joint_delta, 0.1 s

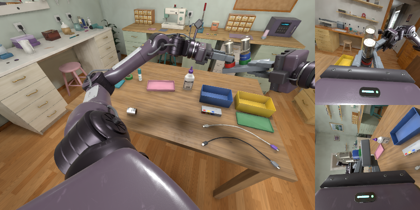R joints 91 14 -71 72 -39 16 156, 611 194 332, 20 93 -32, 14 -35 -93, 20. L joints 34 72 -11 99 -39 35 -100, 589 278 345, 57 -82 -8, -81 -58 13, 31. Torso joints 611. Camera 104 69 544, 41 57 -71, 81 -59 0

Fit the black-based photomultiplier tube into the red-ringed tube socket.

R485501513506523505501480 L491510497519508474484469
